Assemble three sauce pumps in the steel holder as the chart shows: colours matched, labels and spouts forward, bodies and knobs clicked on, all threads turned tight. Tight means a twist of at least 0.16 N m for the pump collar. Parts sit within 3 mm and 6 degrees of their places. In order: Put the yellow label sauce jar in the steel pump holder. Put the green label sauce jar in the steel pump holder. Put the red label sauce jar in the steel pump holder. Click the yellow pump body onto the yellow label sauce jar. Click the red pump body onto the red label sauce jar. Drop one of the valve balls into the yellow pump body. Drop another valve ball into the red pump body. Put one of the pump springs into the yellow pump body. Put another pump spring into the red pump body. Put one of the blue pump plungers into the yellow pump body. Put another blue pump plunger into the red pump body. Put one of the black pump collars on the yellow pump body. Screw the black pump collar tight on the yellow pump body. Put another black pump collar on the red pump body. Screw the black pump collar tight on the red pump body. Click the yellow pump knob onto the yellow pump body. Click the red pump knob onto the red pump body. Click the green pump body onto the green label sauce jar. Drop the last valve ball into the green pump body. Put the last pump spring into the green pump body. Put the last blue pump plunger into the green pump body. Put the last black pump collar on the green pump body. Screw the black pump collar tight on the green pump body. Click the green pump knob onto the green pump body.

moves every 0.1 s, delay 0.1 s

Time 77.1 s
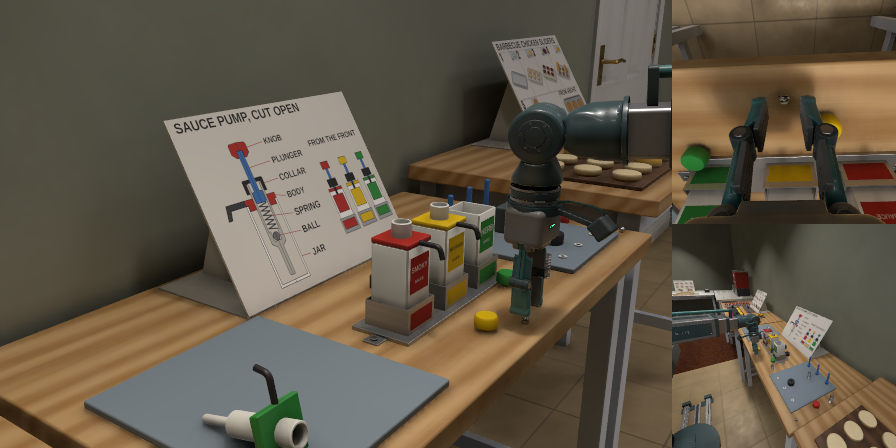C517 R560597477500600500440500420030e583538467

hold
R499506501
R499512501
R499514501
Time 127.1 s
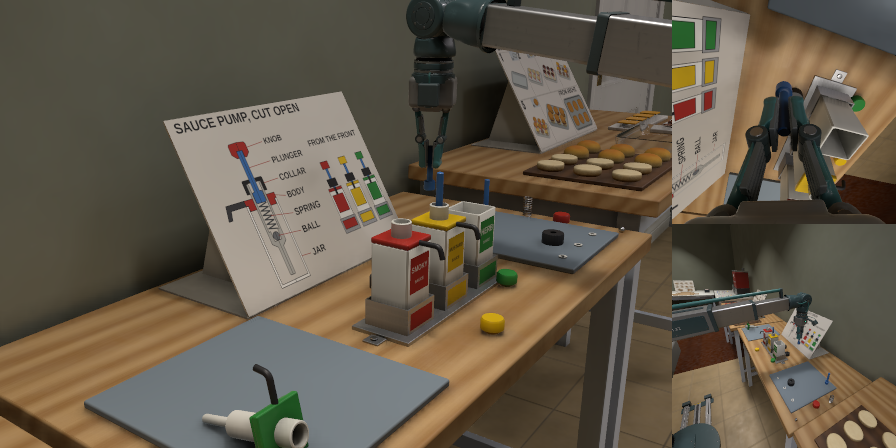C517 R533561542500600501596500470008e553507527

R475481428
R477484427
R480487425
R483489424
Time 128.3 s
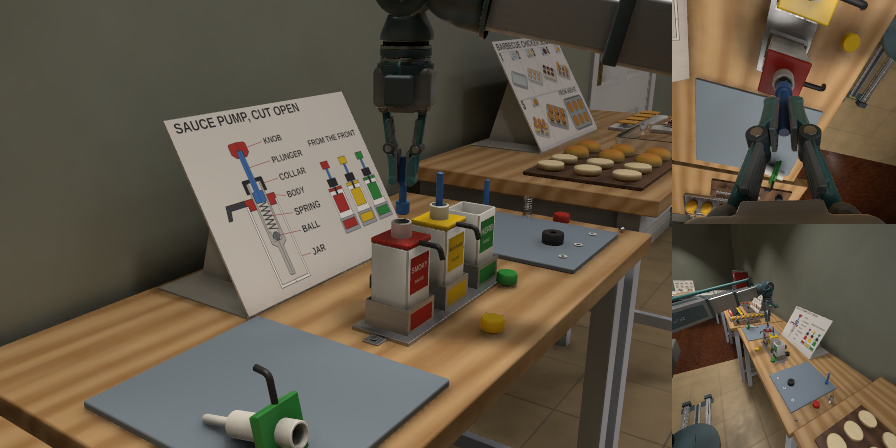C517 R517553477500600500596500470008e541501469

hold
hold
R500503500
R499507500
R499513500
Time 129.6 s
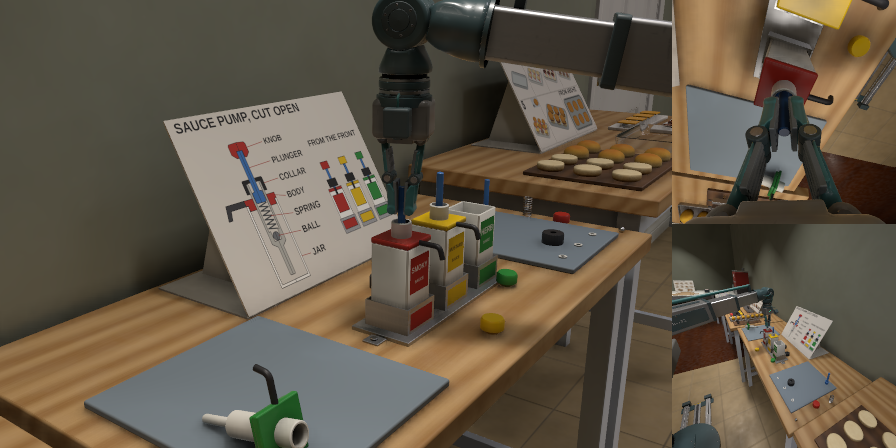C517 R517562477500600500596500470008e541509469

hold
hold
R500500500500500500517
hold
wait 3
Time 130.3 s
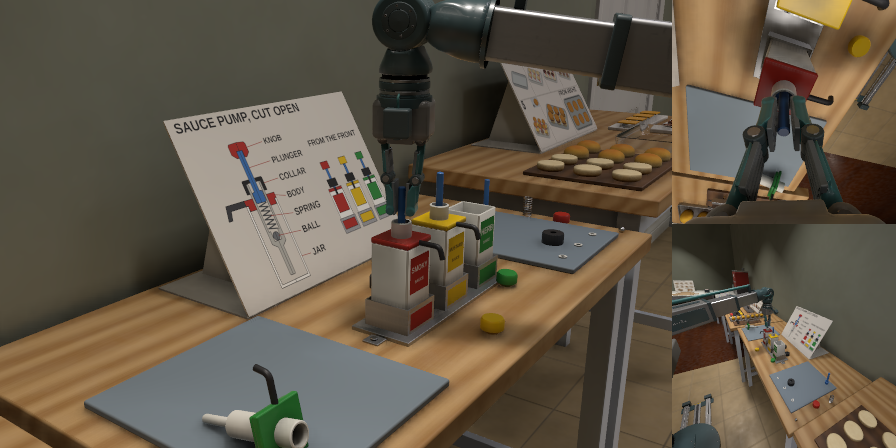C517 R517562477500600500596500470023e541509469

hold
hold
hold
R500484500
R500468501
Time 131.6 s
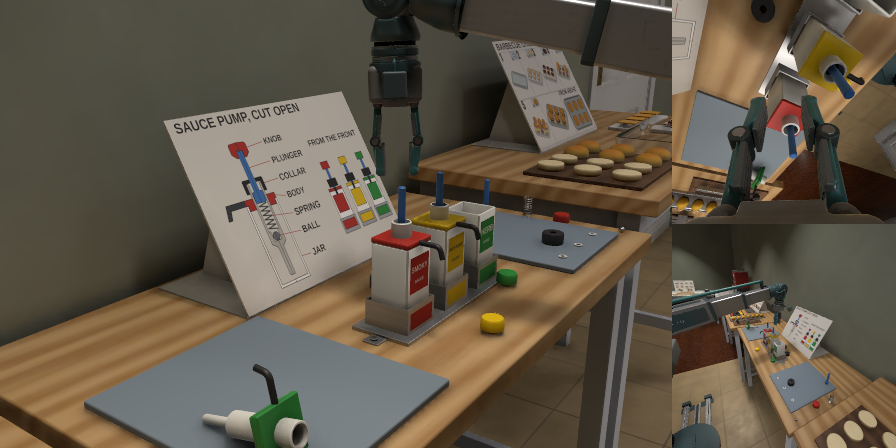C517 R518558502504599490600495496043e538505496

R520548557492478500500
R524552552492478500500
R527556545492479501500
R527558538492480501500
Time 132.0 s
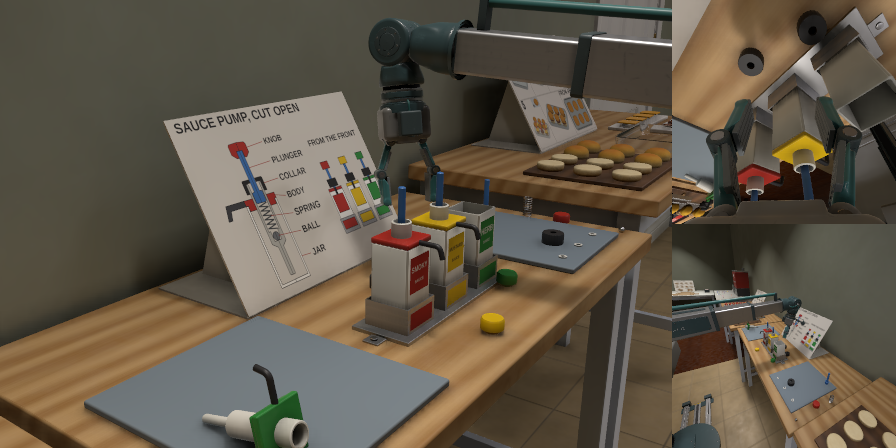C517 R526576521508598481597497524057e542521518

R522555526494484501500
R515546514496488501500
R507528504
R503512501
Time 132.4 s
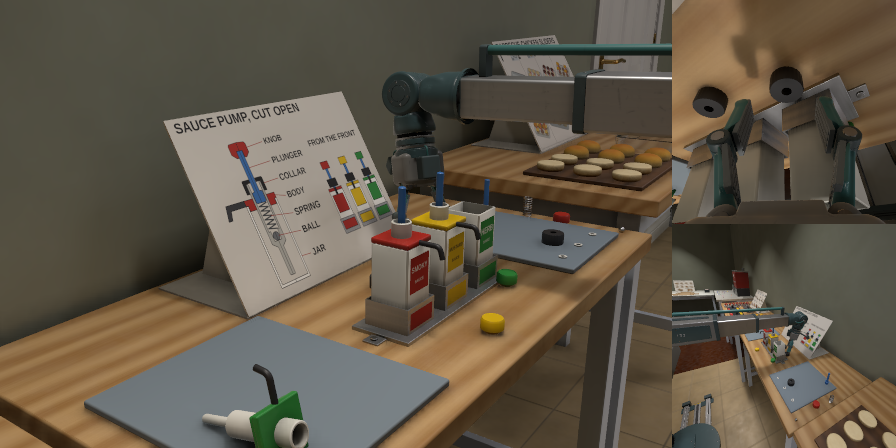C517 R532593528510597476592500539057e546537527

hold
R500500500500500500500
R500500500
R500502500
R501510497
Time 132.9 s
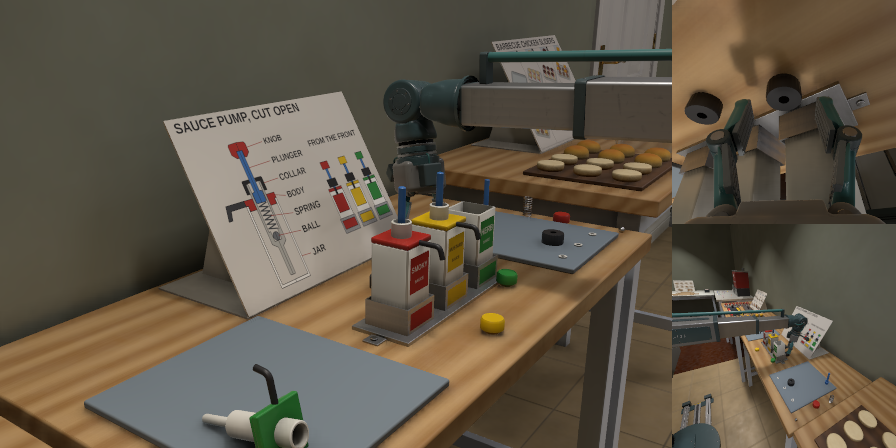C517 R532594528510597476592500540057e546538527

R502519495
R502521494
R502517496
R501509498
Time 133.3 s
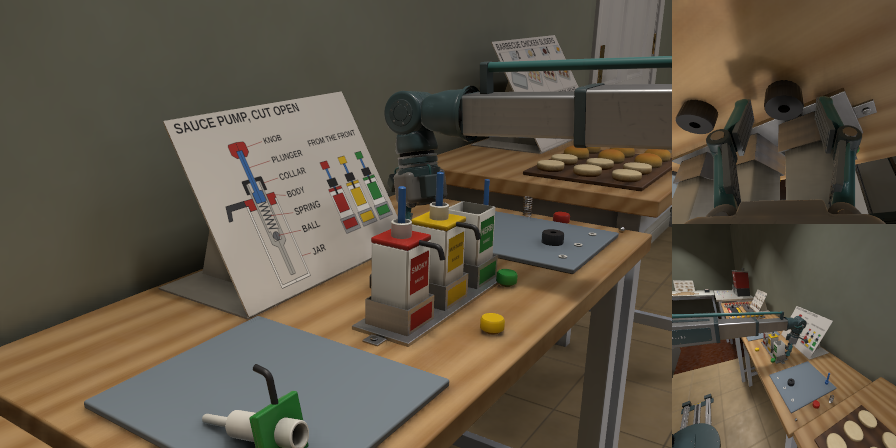C517 R532600527510597476592500540057e547543525

hold
hold
R500500500500500500460
R500500500500500500460
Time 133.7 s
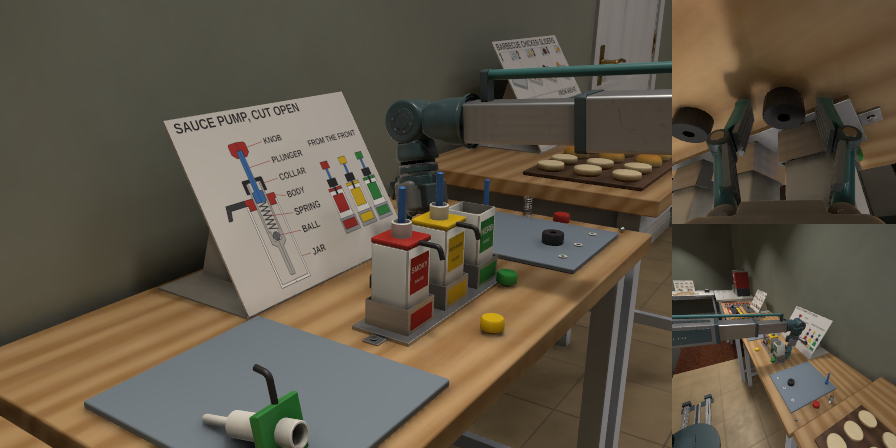C517 R533601526510597476592500540057e547544525

R500500500500500500460
R500500500500500500460
R500500500500500500460
R500500500500500500463
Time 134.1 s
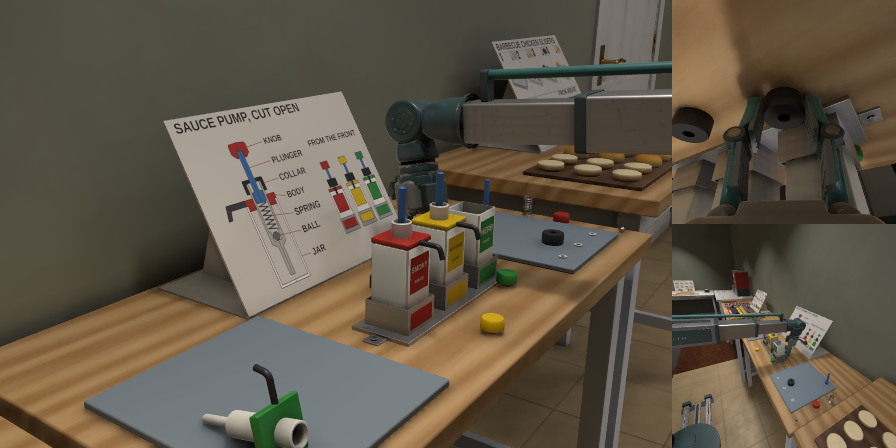C517 R533601526510597476592500540037e547544525

hold
hold
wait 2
R498483504
R496464507
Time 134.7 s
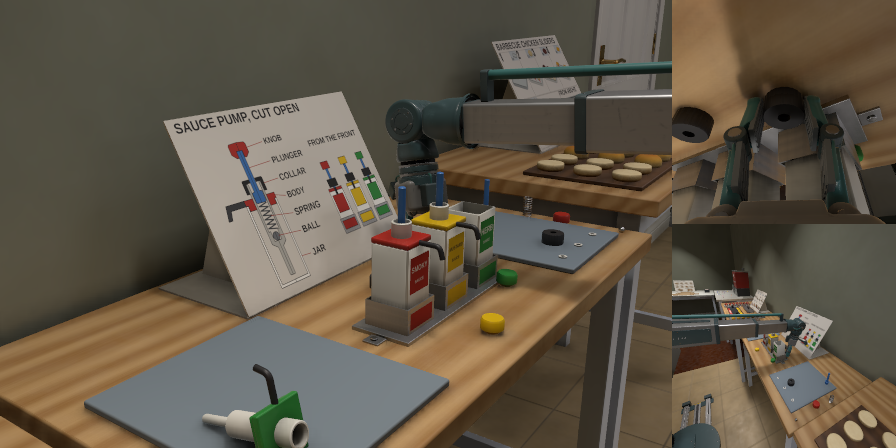C517 R533601526510597476592500540037e546543525

R495442506500503500500
R495430500500507500500
R496424489500512500500
R498425478500515500500
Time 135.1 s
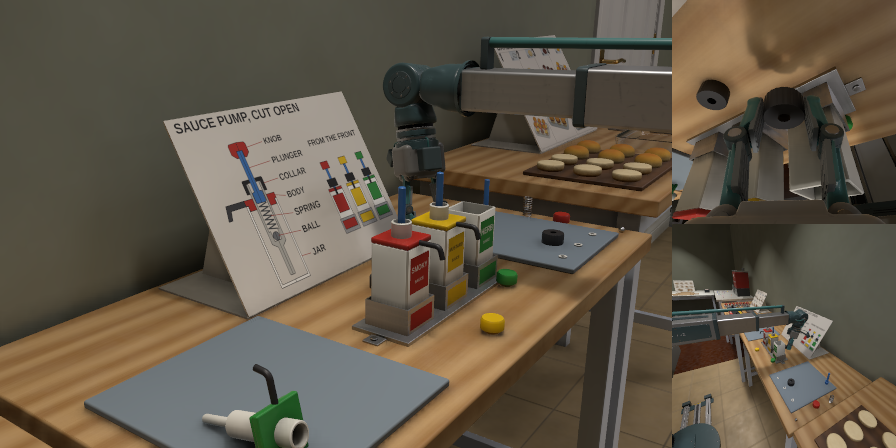C517 R531580528509597476594500535037e546523526

R500429467500518500500
R501433457500519500500
R502439449499520500500
R503445445499519500500
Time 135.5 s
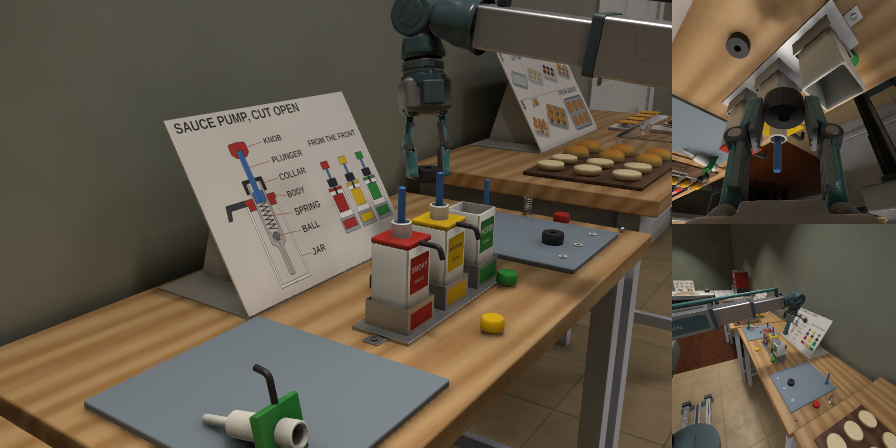C517 R531558518504597476599500517037e549506518

R504458449499515500500
R504472459499511499500
R502486474
R500494488499503500500
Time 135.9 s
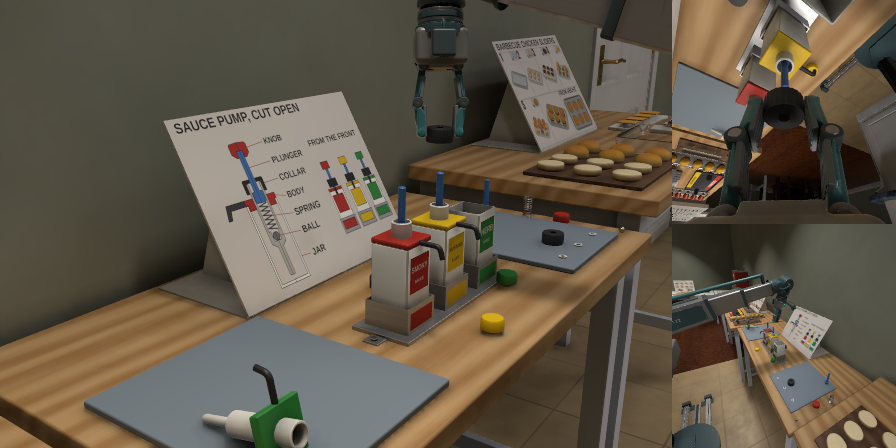C517 R532541499499597475600500496037e554491500

R500499497
hold
hold
R500515501
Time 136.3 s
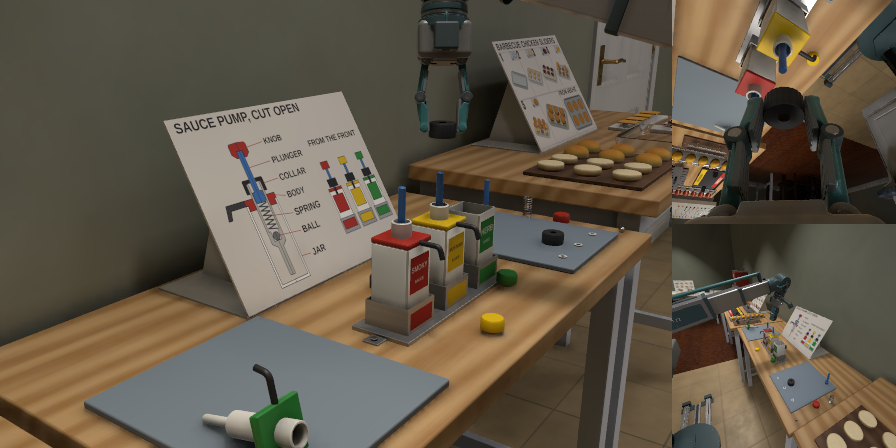C517 R532540498499597474600500494037e554491500

R499530502
R499537502
R499533500
R500524498
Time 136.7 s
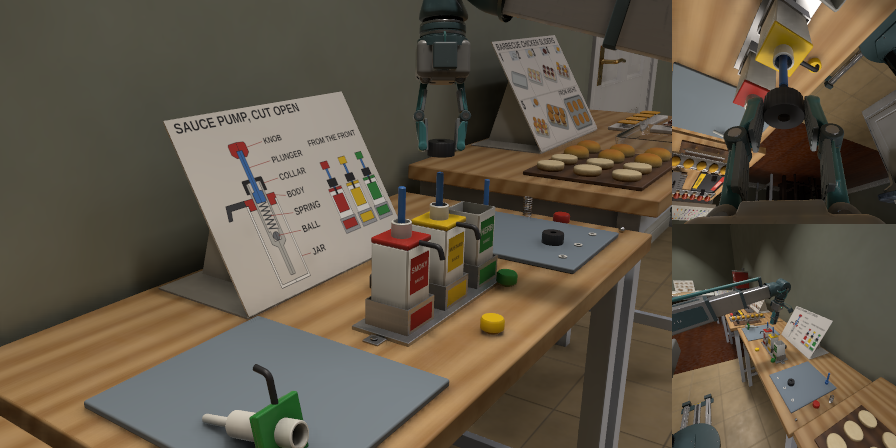C517 R532550498499597474600500495037e554501500

R500517497
R500514498
R500513499
R500510500
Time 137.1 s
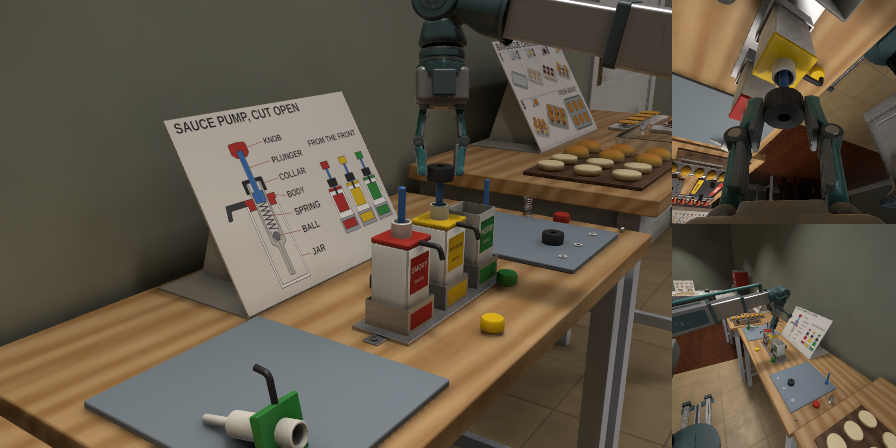C517 R532556497499597474600500494037e554506499

hold
hold
hold
R501510500
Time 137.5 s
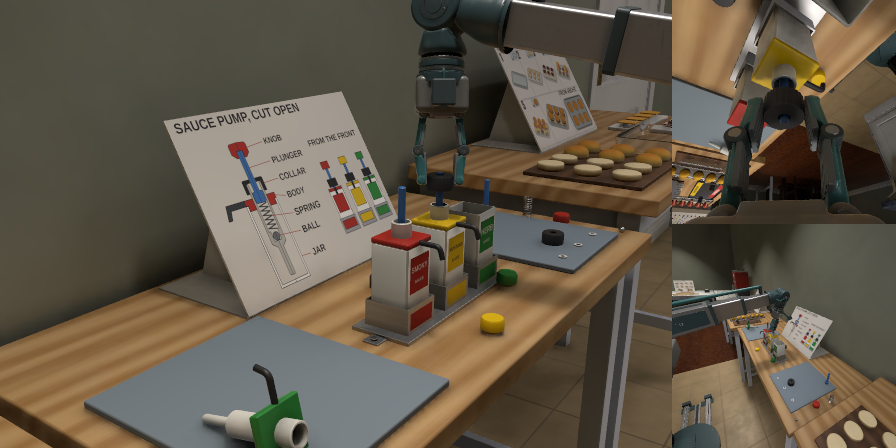C517 R532558497499597474600500495037e554507499

R501519500
R501520500
R500514500
R500507500
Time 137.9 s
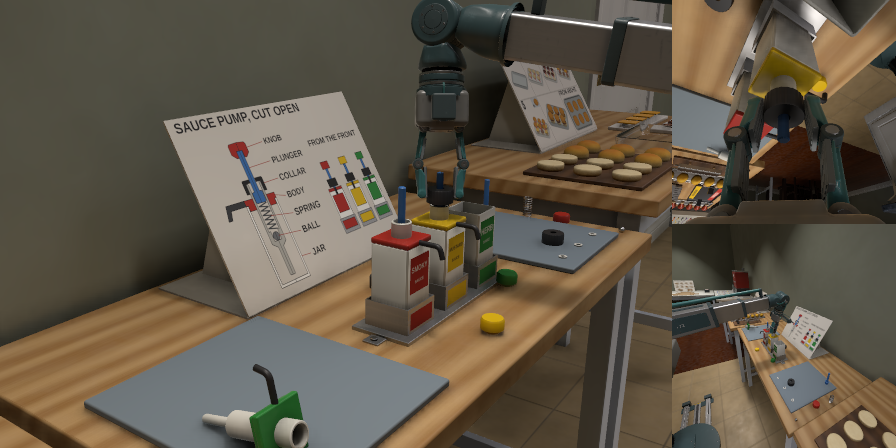C517 R532564497499597474600500495037e554512499

R500504500500500500510
R500502500500500500509
hold
hold
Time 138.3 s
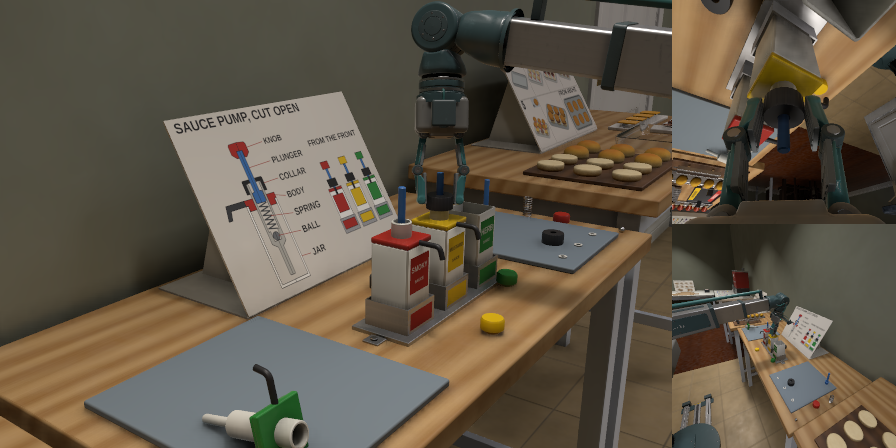C517 R532565497499597474600500495046e555513499

R500500500501500500500
R500500500506500500500
R500500499511500499500
R500500498513500499500
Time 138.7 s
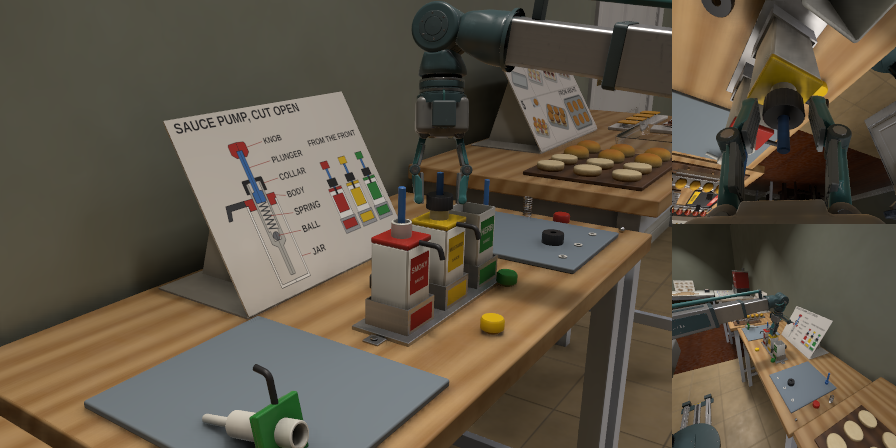C517 R532565497499598478600500495046e555513498

R500501499514500499500
R499501500512500499500
R500500500510500499500
R500500499507500500500
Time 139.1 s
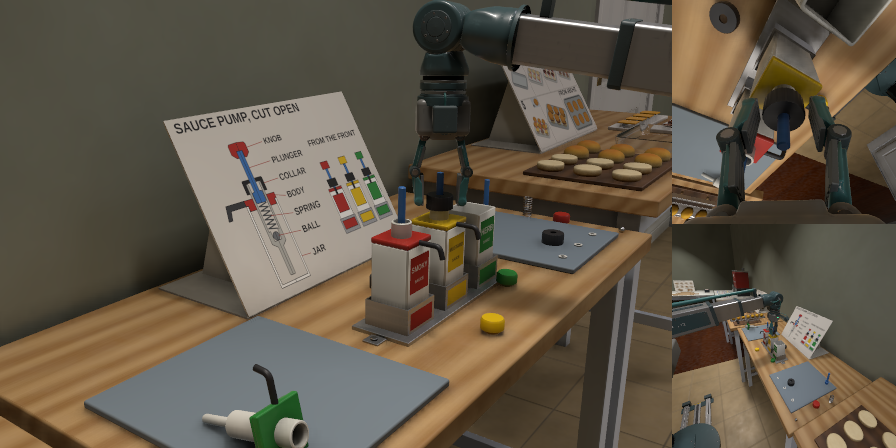C517 R532565497500600495600500495046e554512489

R500501499505497500500
R500501500503485500500
R500500500502472500500
R500500500500462500500
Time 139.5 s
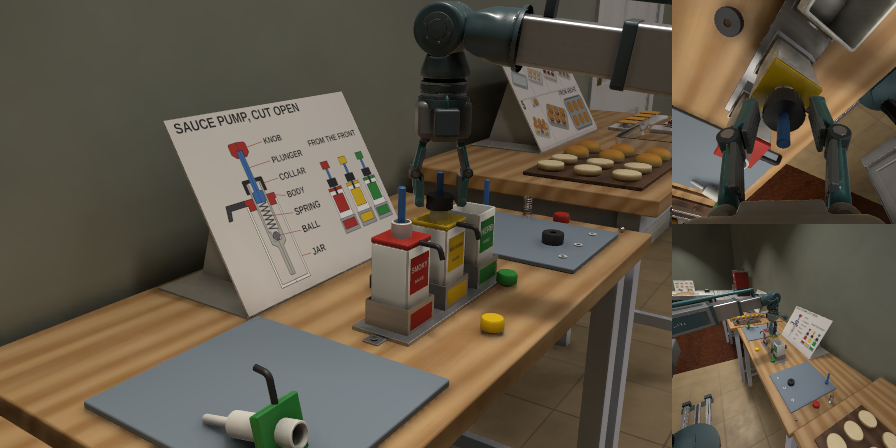C517 R532566497500600500599500510046e555512486

R500500500500461500500
R500500500500473500500
R500500500500487500500
R500500500500496500500
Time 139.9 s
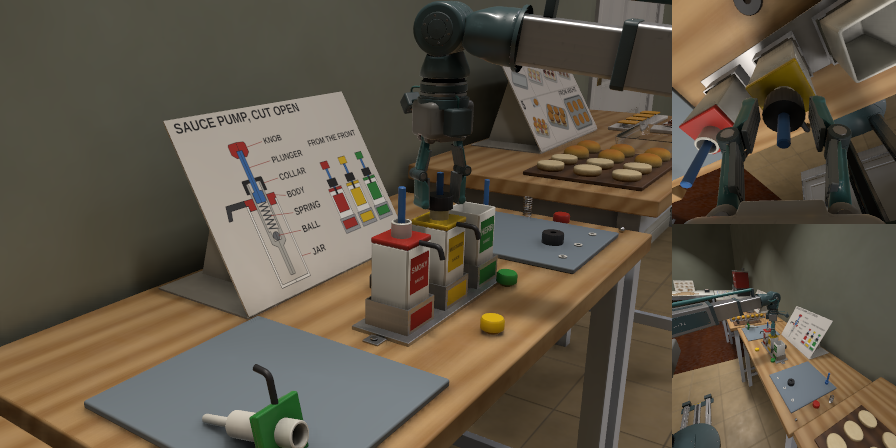C517 R532566497500600500589500545046e555512486

hold
hold
R500500500500500500460
R500500500500500500460
R500500500500500500460
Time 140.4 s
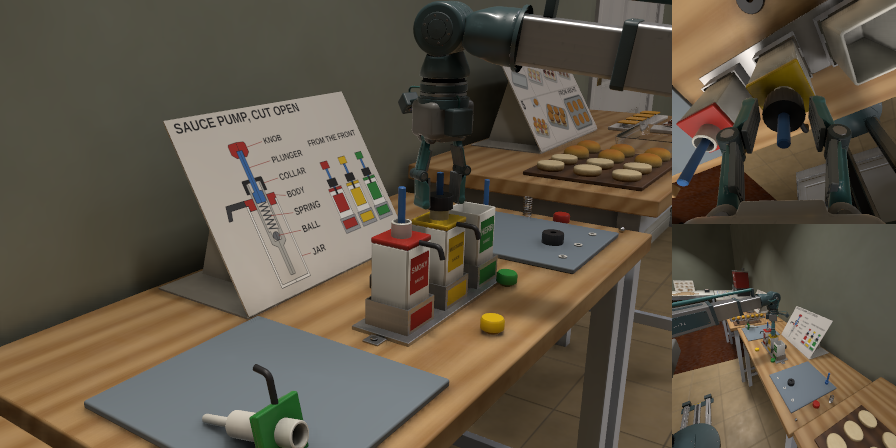C517 R532566497500600500589500546045e554512486

R500500500500500500460
R500500500500500500490
R500500500500500500490
R500500500500500500490
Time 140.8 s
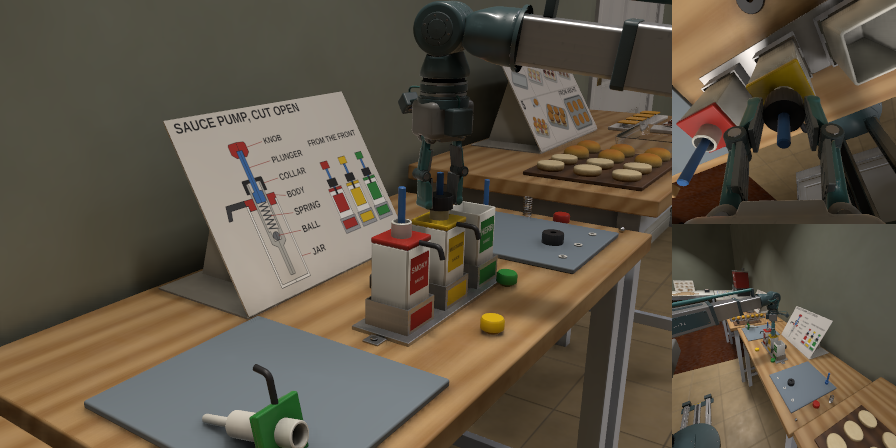C517 R532566497500600500589500546037e554512486

R500501500
R500502500
hold
R500502500500504500500
R500502500500523500500
R500502500500545500500
R500502500500560500500
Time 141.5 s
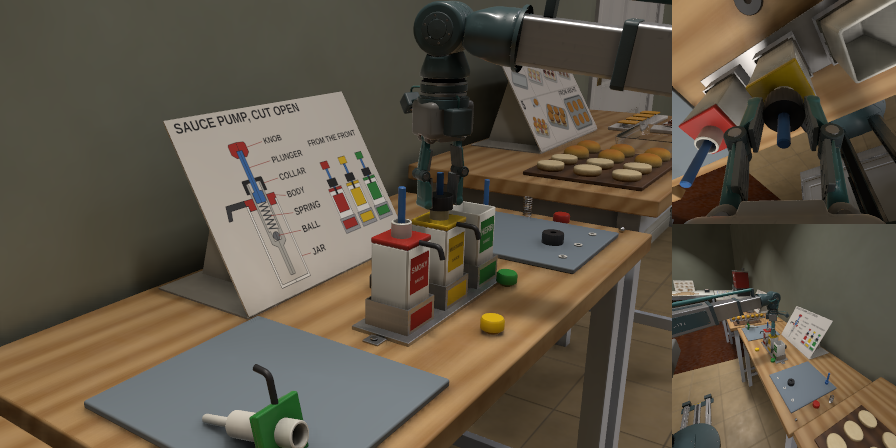C517 R532566497500600500595500532037e554512486

R500502500500566500500
R500502500500567500500
R500502500500567500500
R500502500500567500500
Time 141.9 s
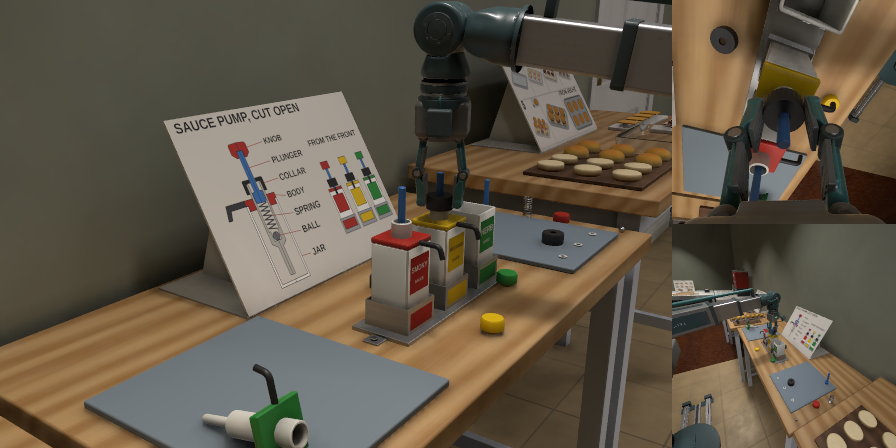C517 R532566497500600500593500464037e554512486

R500502500500568500500
R500502500500568500500
R500502500500567500500
R500502500500567500500
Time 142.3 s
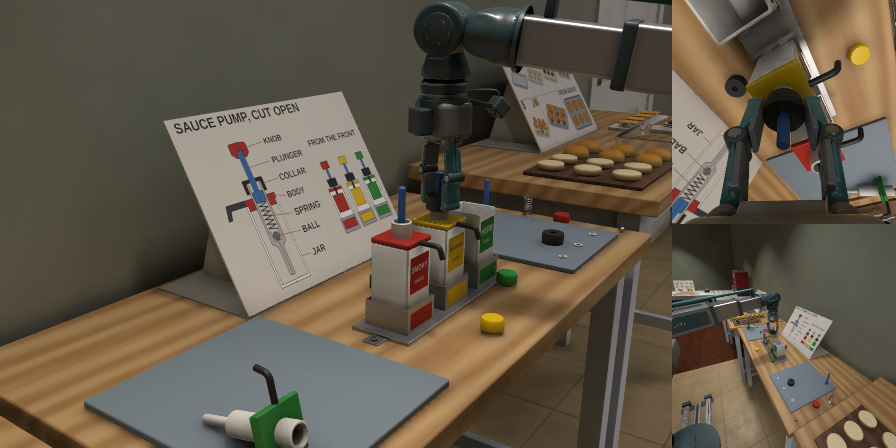C517 R532566497500600500527500404037e555512486

R500502500500567500500
R500502500500568500500
R500502500500568500500
R500502500500567500500
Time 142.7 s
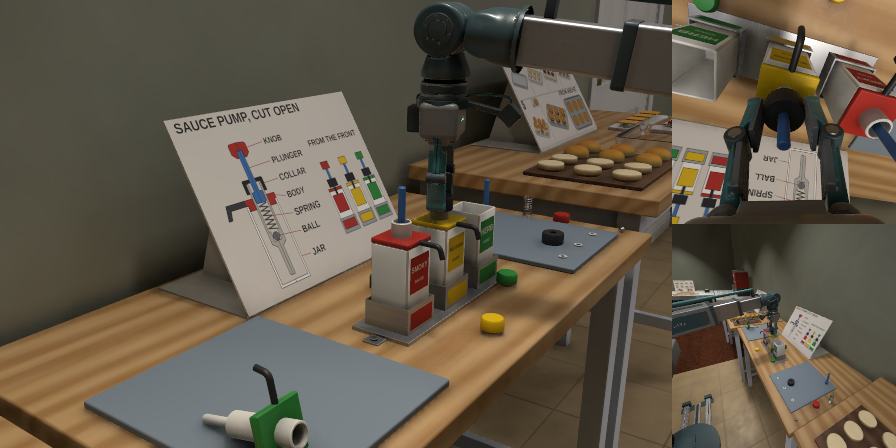C517 R532566497500600500447500415037e555512486

R500502500500567500500
R500502500500567500500
R500502500500568500500
R500502500500568500500
